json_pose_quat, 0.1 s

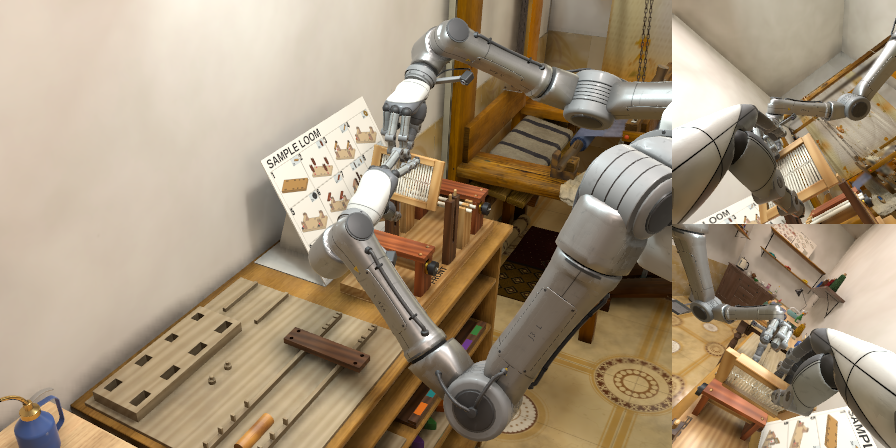R 617 187 1042, -13 29 -95, -36 88 31, 11, tips 16 34 134, 26 62 136, 7 61 135, -11 47 60. L 541 242 1011, 36 -85 -38, -16 35 -92, 96, tips 9 5 134, 25 -106 137, 7 -109 135, -11 -44 71. Base. Camera -424 1069 1678, 71 -49 -51, -58 -81 -2
{"right": {"position": [0.617, 0.187, 1.042], "rotation": [0.035, 0.190, -0.969, -0.156], "gripper": 0.011, "thumb": [0.016, 0.034, 0.134], "index": [0.026, 0.062, 0.136], "middle": [0.007, 0.061, 0.135], "ring": [-0.011, 0.047, 0.060]}, "left": {"position": [0.541, 0.242, 1.011], "rotation": [0.108, -0.170, 0.815, -0.544], "gripper": 0.096, "thumb": [0.009, 0.005, 0.134], "index": [0.025, -0.106, 0.137], "middle": [0.007, -0.109, 0.135], "ring": [-0.011, -0.044, 0.071]}, "base": [0.000, 0.000, 0.000]}

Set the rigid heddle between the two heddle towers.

{"right": {"position": [0.624, 0.168, 1.052], "rotation": [0.028, 0.195, -0.975, -0.104], "gripper": 0.000, "thumb": [0.017, 0.053, 0.128], "index": [0.024, 0.052, 0.132], "middle": [0.006, 0.053, 0.132]}, "left": {"position": [0.533, 0.270, 1.005], "rotation": [0.100, -0.175, 0.851, -0.484], "gripper": 0.081, "thumb": [0.011, -0.005, 0.134], "index": [0.025, -0.101, 0.136], "middle": [0.007, -0.098, 0.135], "ring": [-0.011, -0.043, 0.071]}}
